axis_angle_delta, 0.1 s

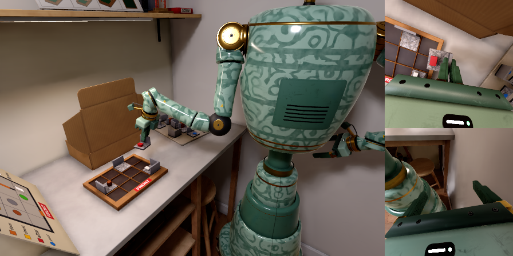R 112 -198 878, 55 65 -53, 83 -48 27, 110. L -18 604 928, 9 30 -95, 96 -29 0, 6. Base. Camera -834 234 1411, 88 16 -45, 17 -98 -1

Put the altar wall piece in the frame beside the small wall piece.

left position: -1.9 1.4 0.1; rotation: 0.04 0.06 1.00 10.0; gripper: 0.0
base: 0.0 0.0 0.0
